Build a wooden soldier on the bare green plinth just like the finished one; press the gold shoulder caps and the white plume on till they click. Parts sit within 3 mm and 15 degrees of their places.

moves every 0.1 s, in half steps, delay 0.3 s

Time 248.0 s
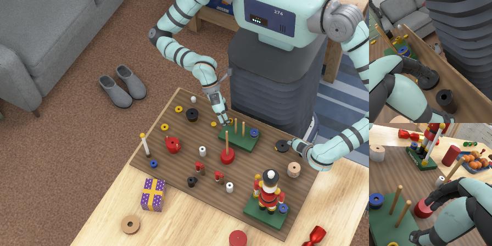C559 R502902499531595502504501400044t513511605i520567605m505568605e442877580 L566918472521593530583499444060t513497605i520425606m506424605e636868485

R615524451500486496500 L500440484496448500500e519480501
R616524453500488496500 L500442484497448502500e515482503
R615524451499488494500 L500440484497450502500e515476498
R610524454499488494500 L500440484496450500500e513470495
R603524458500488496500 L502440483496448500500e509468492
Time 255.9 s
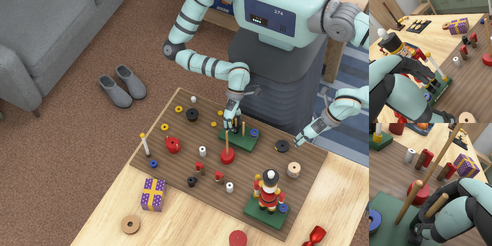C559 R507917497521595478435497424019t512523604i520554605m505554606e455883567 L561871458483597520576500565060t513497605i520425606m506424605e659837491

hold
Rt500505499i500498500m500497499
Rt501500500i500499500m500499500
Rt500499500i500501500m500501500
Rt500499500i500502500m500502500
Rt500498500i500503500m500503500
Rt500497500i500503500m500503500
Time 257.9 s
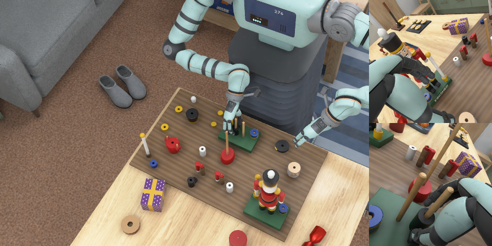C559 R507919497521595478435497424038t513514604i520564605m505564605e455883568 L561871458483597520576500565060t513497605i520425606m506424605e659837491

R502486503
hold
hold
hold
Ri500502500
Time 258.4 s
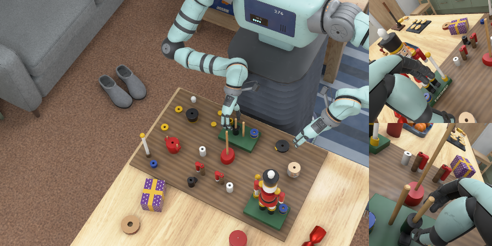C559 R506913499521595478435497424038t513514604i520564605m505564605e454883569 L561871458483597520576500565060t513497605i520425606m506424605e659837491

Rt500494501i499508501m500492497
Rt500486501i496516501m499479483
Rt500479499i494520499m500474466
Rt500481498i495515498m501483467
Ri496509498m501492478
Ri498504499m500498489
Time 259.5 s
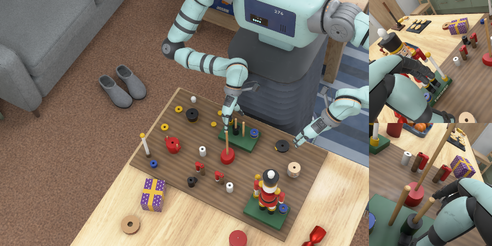C559 R506913499521595478435497424061t513489603i513589604m505536563e454883569 L561871458483597520576500565060t513497605i520425606m506424605e659837491

R401512520t500512488i500488487e412436559 L415542488504494502500t500496500i500504500m500505500
R384514522499504498500t501507496i500495497e410424572 L398548487502492503500t500496500i500504500
R380512524498504497500t500505499i500495499m500500498e422420574 L395552486502492503500t500496500
R380512524501504497500t500501497i500498496m500500499e438420572 L395552486502492503500t500496500m500502500
R383512525501504497500t499500499i500500499e452422566 L395550486500492504500t500499500m499500500
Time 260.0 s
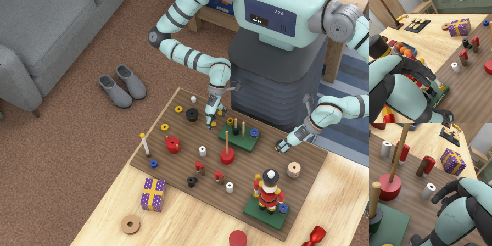C559 R487915502521595478434498425036t513506595i513572596m505536563e441875577 L545879455481596521574499567049t513492605i520430606m506431605e648847482

R387512523499504498500t500502500i500499500m500500499e464428557 L395552486501492506500
R390512521499504498500t500500498i500500497m500500501e473438545 L395554486503492505500
R402514519499504498500t500499500i500499499 L394552487502492503500
R422516517499504498500t500502500i500497499m500500499 L393552485500492504500
R447518512t500500498i500500498m500500501 L394550484501492506500
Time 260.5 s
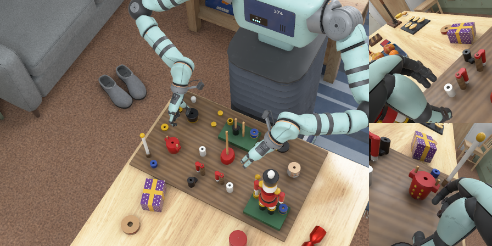C559 R453919508523595477431499427032t513509595i513570596m505537561e426855596 L514893451477595522569500572044t513489605i520432606m505432605e619865475

R470520508t500502498i500499499m501500500 L396550488503490505500
R487516505t500503498i500498499m500500499 L402548489502490503500
Rt500500499i500501500m500501500 L412546490500492504500
Rt500498499i500501498m500500501 L432536493500494504500
Rm500500501 L458522499
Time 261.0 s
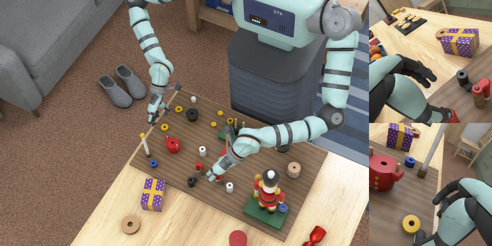C559 R436923511524594476430500428030t513510592i513569593m505536562e424848603 L486906447473593524564499576045t513489605i520432606m505432605e588871477

Ri500501499 L482510501
hold
L506500503501498502500
hold
hold
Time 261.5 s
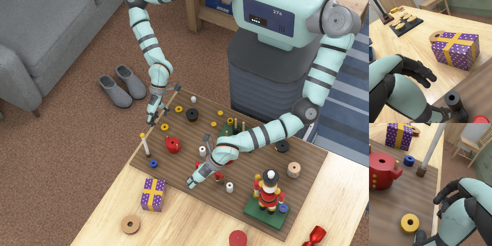C559 R435924511524594476430499429032t513509591i513569591m505537562e424849603 L468915445471593523562499579045t513489605i520432606m505432605e569867481

L499514510t500495500i500505500m501505500
L492530514
L495534515498500501500i500505500m500505500
L497528515t500496500i500506500m500505500
L501520513t499496500i500506500m500505500
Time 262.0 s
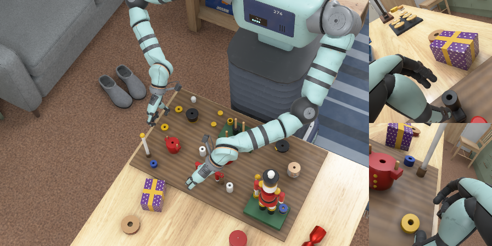C559 R436924511524594476430499429032t513509591i513569591m505537562e424849603 L467918445470593524561499579040t513488605i520434606m505435605e567868482

L504512511t499496500i500506500m500505500
L506506510t500495500i500506500m500505500
Lt500495500i500506500m500505500
Lt500495500i500506500m500505500
Lt500499500m500505500
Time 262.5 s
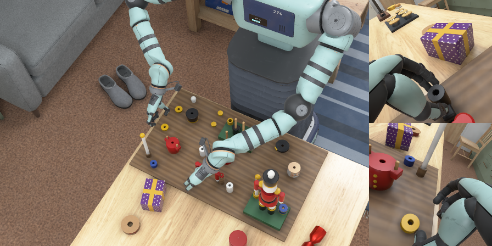C559 R435924511524594476430499429032t513509591i513569591m505537562e424849603 L465925447470593523561500579028t513482605i520442606m505441605e562868486

Lt500496499i499503499m500501499
Lt501491497i499504498m500502498
Lt501486497i499505498m500503498
Lt501487497m500505498
Li499506498
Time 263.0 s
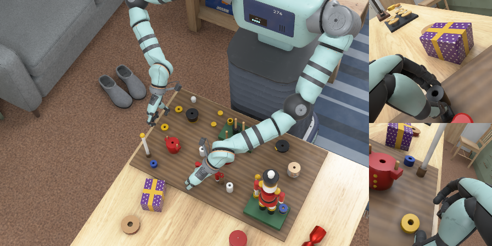C559 R436924511524594476430499429032t513509591i513569591m505537562e424849603 L464925447470593523561500579020t512480605i520448606m506446606e561868486

Lm499506498
L509490508
L508468507
L508442507
L509412511
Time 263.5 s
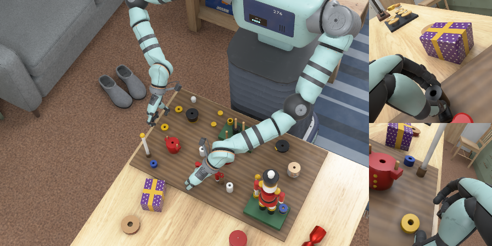C559 R436924511524594476430499429032t513509591i513569591m505537562e424849603 L464925447470593523561500579018t513477604i520448605m505446605e562868486

L514392520501498502500
L522398543501494502500e505486485
L531410567500492500500
L541424585502492499500
L550434591502492499500
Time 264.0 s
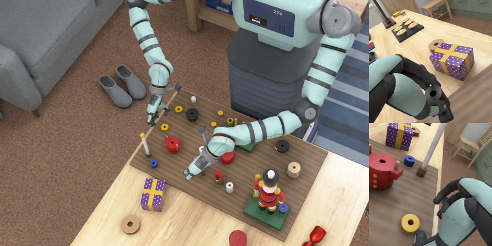C559 R436924511524594476430500429032t513509591i513569591m505537562e424849603 L466905450469593522560501580018t513477604i520448605m505446605e568867482

L559446588502490499500
R505500502 L566456584502490499500
L576466577502490499500
L585476569502488499500e518526520
L595488561502488499500
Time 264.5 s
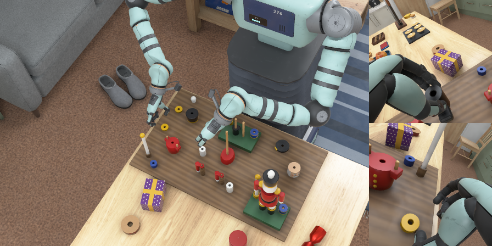C559 R436924511524594476430500429032t513509591i513569591m505537562e424849603 L479886472467593519552501585018t513478604i520448605m505446605e578874482

L602500555502490499500
L602510546502490499500
L594520536502490499500
L561528523
L529534511501498497500
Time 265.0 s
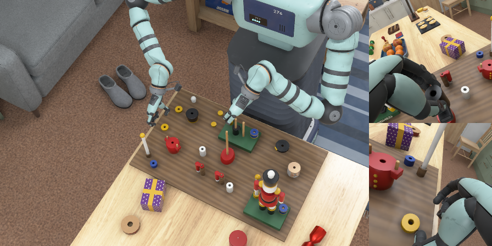C559 R436924511524594476430500429032t513509591i513569591m505537562e424849603 L500882488465592515543501590018t513477604i520448605m505446605e590884490

L511536503e503496494
L504534500e499494489
L504526500
L505518502
hold
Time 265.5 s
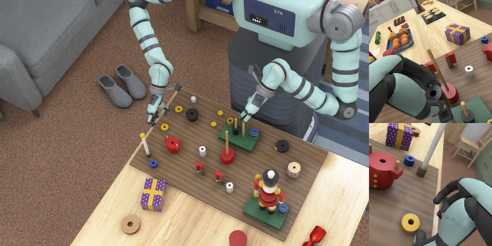C559 R436924511524594476430500429032t513509591i513569591m505537562e424849603 L514890493465593514539501592018t513477604i520448605m505446605e604889496

L503502501
hold
hold
R511522496502500499500t500503500i500497500 L503502501498500497500
R517544490t500505499i500495500 L501506502497500495500
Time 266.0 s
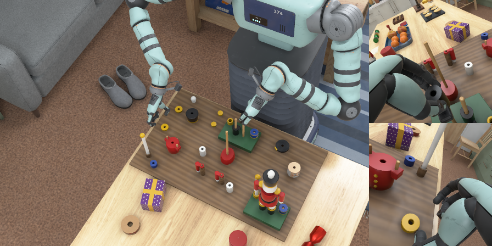C559 R436924511524594476430499429032t513509591i513569591m505537562e424849603 L514893493465593514539501592018t513477604i520448605m505446605e607889496

R517544490500502500500 L501510502499502494500
R515534494t501505500i501495500 L503514501
R511522499500500500500i501495500 L504528502499500498500
R509512500t500503500i500495500 L504544502
Rt500502500i500495500 L504564500e504494491
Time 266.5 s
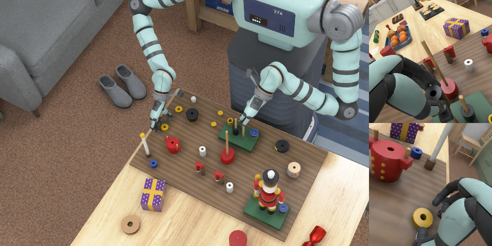C559 R438932509524594476430500429026t513513590i513565591m505537562e426855600 L514894493469594513539500592018t513477604i520448605m505446605e605889496

R505502502t500502500i500495500 L504580500e507494492
Rt500502500i500495500 L504580500e501498497
Rt501504500i501495500 L504568500
Rt500501500i500499500 L504546500
Rt500502500i500498499m500500499 L503524501
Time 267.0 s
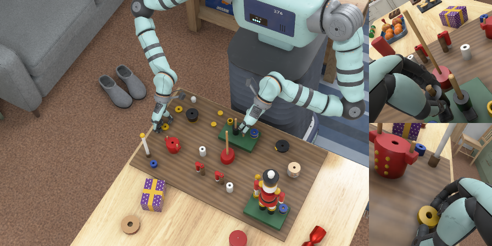C559 R439935509524594476430500429018t514517590i514558591m505537562e428858600 L514911493469594513539500592018t513477604i520448605m505446605e611888496

Rt500504499i501496498m500500497 L503510501
Rt500506499i501494498
Rm500500497
Rt500506499i501493498m500500497
hold
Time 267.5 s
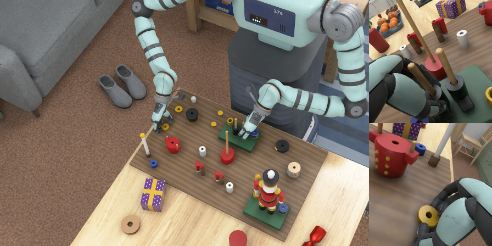C559 R439935509524594476430500429015t514519590i514556591m505537561e428858600 L514920493469594513540500592018t513477604i520448605m505446605e613889497

Rm500500497
Rt500505498
L503500498
Rm500500498
hold
hold
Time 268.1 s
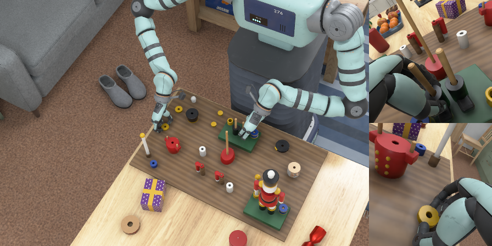C559 R439935509524594476430500429014t514520591i514556592m505537556e428858599 L514920493469594513539500592018t513477604i520448605m505446605e613889497

Rm500501498 Lt500494499i500502499m500503499
R503498501 Lt501500500i500501500m500501500
Lt500501500i500499500m500499500
R505496502t500503499 Lt500501500i500498500m500498500
R506476503t499501499i500495498e490478490 L503500501t500502500i500497500m500497500
R510452501i500496498m500500502 Lt500502500i500497500m500497500
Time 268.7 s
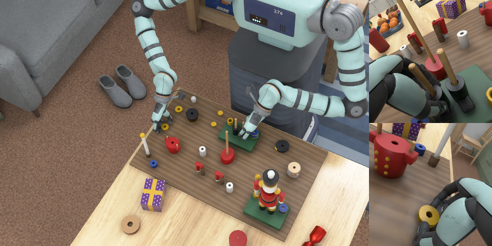C559 R439935509524594476430500429014t514520590i514557592m505538553e428858600 L514920493469594513539500592020t513479605i520448605m505446605e613889497

R540440493t499501499i501495498 Lt500508499i500490500m500492500
R575440490m500499503 L504498500t500506500
R601446484 L509486500t500504500i500493500m500494500
R615456480t500502499i501494498m500500501e513528454 L518472495500502500500
R623462481t500503499m500500499e519536443 L538460478500508500500
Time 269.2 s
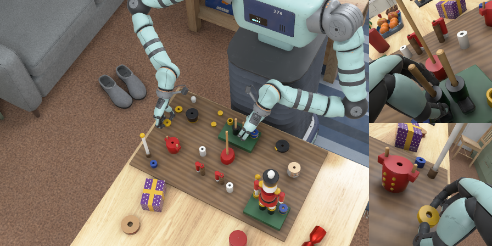C559 R444924508524594476429500429015t514520590i514557592m505538554e425853599 L514920493469594513539500592032t513484604i520441605m505439605e613889497

R623462481t500504498i501493497m500501498e527542439 L558452460499514498500
R622462479i501492497e536544434 L575454446498518497500
R618460481t500502499i501494498e543544430 L586456437498522497500
R615462483t500503499m500500499e551542432 L589458433498526497500
R606466484t500502499e556536436 L589460433498526497500
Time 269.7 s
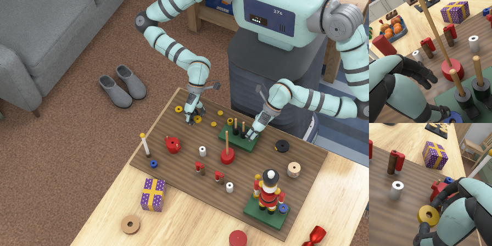C559 R475912502525594476430500429015t513520591i514557592m505538554e431863586 L523910486471595515547500589038t513487605i520436605m505435605e621883492

R590474488t500503499e549524449 L590460433498524497500
R569484493i501493497 L590462435498524497500
R545494495 L581464440498522497500
R527502499t500501499i500495498 L572468448499520498500
R513502499i501495498m500500501 L553476463499514498500
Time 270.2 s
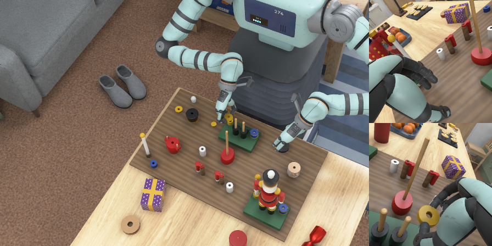C559 R503903498524594476430500429015t513520591i514557592m505538553e449877566 L547898468479596519566500575038t513487605i520436605m505435605e647851483

Rm500499502 L534486479498508501500
L519496489
Rm500500502
hold
hold
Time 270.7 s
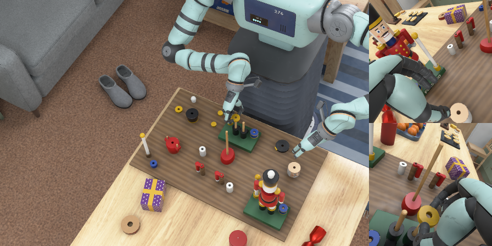C559 R507903497524594476430500429015t513520591i514557592m505537554e455880563 L561891457483596520576500565038t513487605i520436605m505435605e656827486

R504500502 L505500502
R504504502
R504508502
R504514502 L505502502500500500500
R504528502
R504544502e475488509
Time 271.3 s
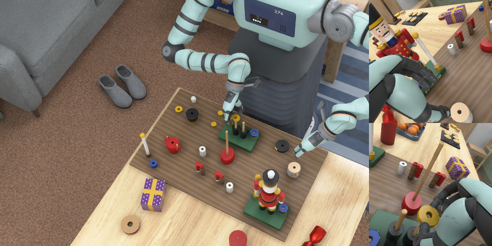C559 R507904497524594476430500429015t513520591i514557592m505537556e455880563 L561891457483596520576500565038t513487605i520436605m505435605e657826487

R504556502e475488509 L505500502500500500500
R503558501e481490511
R503540501498500501500e483490507
R504520502t501502499
R504508502t501501499
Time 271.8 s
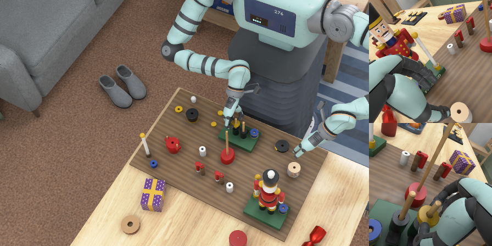C559 R507915497524594476430500429015t513520591i514557592m505537556e454880565 L561891457483597520576500565038t513487605i520436605m505435605e656826487

hold
Rt500501499
hold
Li500499500
Lt500502500i499496501m500504498
Lt500509501i497488501m499517489
Lt500518500i495482500m499524476
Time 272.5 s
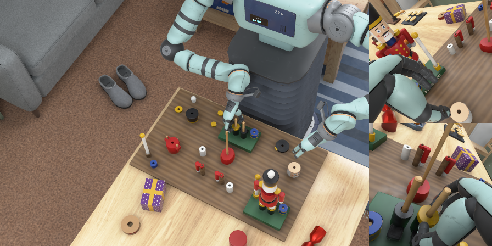C559 R507919497524594475430500429015t514519590i514556592m505537556e453881566 L561891457483597520576500565038t513487605i520436605m505435605e656826487

Lt500521499i494483499m500523465
Lt500516498i495486498m501512470
Li498493498m501504485
Li499497499m501502494
Lm500500496
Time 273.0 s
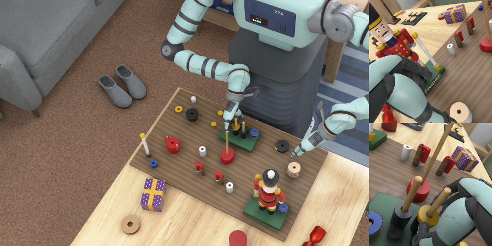C559 R507919497524594475430500429015t514519590i514556592m505537556e453881566 L561891457483597520576500565054t512505605i515416606m504462575e656826487

Ri500497499 Lt500494501i499503501
Rt500501500i500499500 Lt500490499i499508499
Rt500499500i500501500 Lt500487494i499512495
Rt500498500i500501500 Lt500487488i500512490
Rt500497500i500502500 Lt500490491i500508492
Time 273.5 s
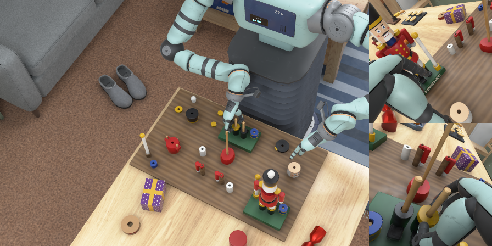C559 R507919497524594475430500429015t514519590i514557592m505537556e453881566 L561891457483597520576500565056t513507604i513413605m505464563e656826487

Rt500497500i500502500 Lt500497500i501504499m500500499
Rt499495500i499507500m500500501 Lt500500497i500501496m501500500
Rt499495500i499507500m500499503 Lt500500498i500500499m501500500
Rm500499504 Lt500496497i500502499m500500499
Rm500500504 Lt500500498i500501497m499500500
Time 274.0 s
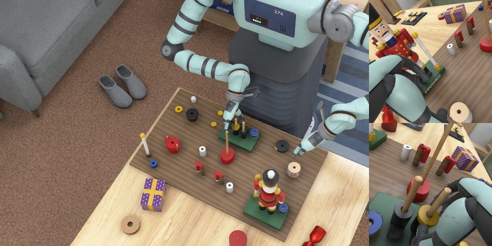C559 R507919497524594475430500429020t514516591i514560592m505537556e453881566 L561891457483597520576500565033t513492596i513429597m505463562e656826487

Rm500500503 Lt500500499i500501499
Rm500500502 Lt500498500i500503498m500500499
Rm500500502 Lt500500499i500499499m500500501
Lt500498499i500501499m501500500
L507498501t500501498i500499498m500500501
L507490501t500499500i500501500
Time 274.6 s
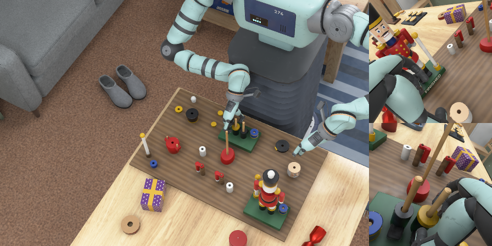C559 R507919497524594475430500429027t513512591i513566592m505537561e453881566 L561891457483597520576500565030t513490593i513432593m505463561e656826487

L500482504t500501500i500499499
L466492526500504500500t500501500
R504498502 L428508548503510501500
R498484505 L409518559503512501500
R489466509500498500500 L404522562501512502500
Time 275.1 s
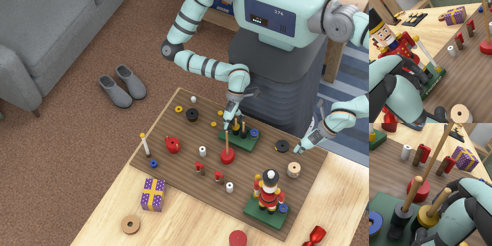C559 R507919497524594475430500429027t513512591i513566592m505537562e453881566 L560889458483597520576500565030t513490591i513431592m505463562e656825487

R465446511501490502500 L401524565502510503500
R438430512502482503500e408418520 L402522567502512503500
R418426517502476503500e390388537 L402522567501512502500
R409428517504472502500 L401522565501512502500
R407428523505468504500 L401522565502512503500
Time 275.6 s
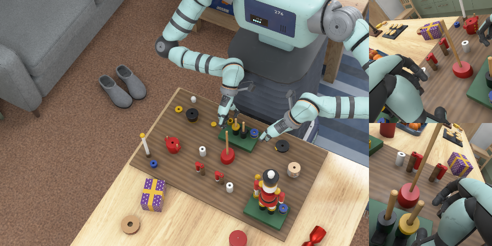C559 R501910499525594477433499425027t513512591i513566592m505537562e449878567 L532894475485596524583499556031t513491591i513430591m505463562e639848476

R411426530503468505500 L404524566504512502500
R415426537502470503500 L404524566503512501500
R417426545502470503500 L403522564501512502500
R419428551502470503500 L403522564502512503500
R425432554504470502500 L404522566502510503500
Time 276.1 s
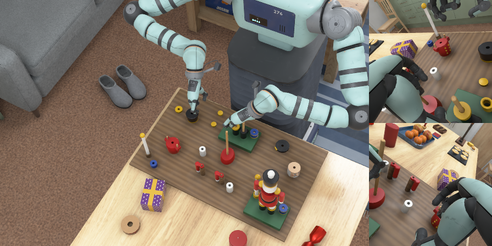C559 R474890505526596487457499410027t513512591i513566592m505537563e424847583 L504901493488595528589498545031t513491591i513430591m505463562e609865473

R444444543502478503500 L403522564502510503500
R462460531501486502500 L403524564502512503500
R484482516500492500500 L407526560504512502500
R500496504 L414528556504510502500
L432538546502508503500
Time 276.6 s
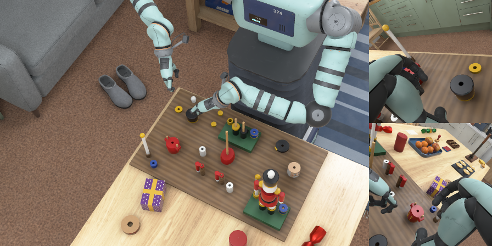C559 R454873519525597495481500402027t513512591i513566592m505537563e422815610 L475907512490595530594499535031t513491591i513430591m505463562e578872480

L449548536501506502500e424480552
R509500500 L470556524e436472537
L488558511501500502500e451476528
L500536500e466484521
L505508497499500503500
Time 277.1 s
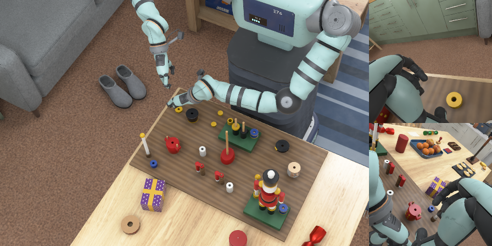C559 R452871520526596495483499401027t513512591i513566592m505537563e424811614 L454918525493594533597498526031t513491591i513430591m505463562e556870494

L507500501
hold
L507502505t500498499i500503500
L506522510t500496499i500505500e468486525
L505540518e459480533
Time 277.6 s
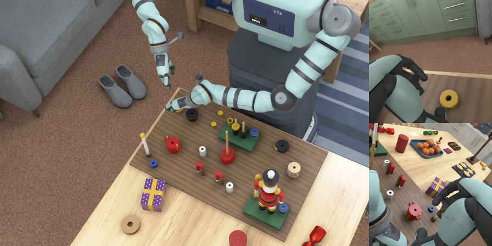C559 R452871520526596495483499401027t513512591i513566592m505537563e424811614 L453924526492594533597500526031t513491591i513430591m505463562e552868495

L504538516t501495500i501505500e461484536
L506530515i501505500e467494539
L509518511502500499500i501505500
L509508508t500498500i500505500
L510504506t500498500i501505500
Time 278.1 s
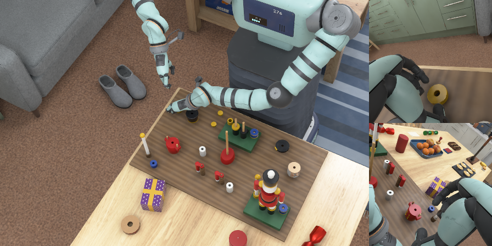C559 R452871520526596495483499401027t513512591i513566592m505537563e424811614 L452933528491594533597500526023t513486590i513436592m505463562e549867498

Lt500498500i501505500
Lt500496500i500505500
Lt500499500i499500500
Lt500498499i500502499m500500499
L512500505t500496499i501504498m500500497
